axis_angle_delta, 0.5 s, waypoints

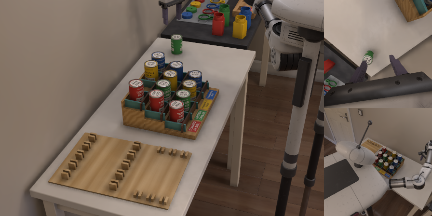R 811 -74 208, 0 0 -100, 20 98 0, 64. Base. Camera -316 1442 1056, 51 -64 -57, -80 -60 -3

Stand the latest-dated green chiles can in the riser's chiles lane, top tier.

position: 3.0 -7.0 -7.3; rotation: 0.02 -0.14 0.99 2.8
base: 0.0 0.0 0.0
